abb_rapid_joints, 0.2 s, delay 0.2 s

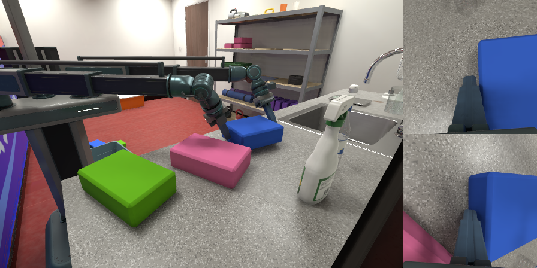R joints -44 222 237 24 -70 -125, 670 546 53, -1 51 -86, 27 83 49, 0. L joints 47 189 207 26 -65 -64, 729 768 62, 58 4 -82, -14 -98 -15, 0. Torso joints 680. Camera 1151 65 378, -73 54 -43, 60 80 -1
T_ROB_R: MoveAbsJ [-43.6,221.7,237.1,23.9,-69.9,-125.0], vmax, fine, tool0;
T_ROB_R: g_MoveTo 0.0;
T_ROB_L: MoveAbsJ [47.3,189.3,206.5,25.8,-64.8,-63.9], vmax, fine, tool0;
T_ROB_L: g_MoveTo 0.0;
Set_torso [680.0];

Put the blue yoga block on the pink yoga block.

T_ROB_R: MoveAbsJ [-43.8,221.6,237.0,24.3,-69.3,-124.9], vmax, fine, tool0;
T_ROB_L: MoveAbsJ [47.0,187.9,205.1,25.7,-64.8,-63.6], vmax, fine, tool0;
T_ROB_L: g_MoveTo 1.3;
Set_torso [728.7];
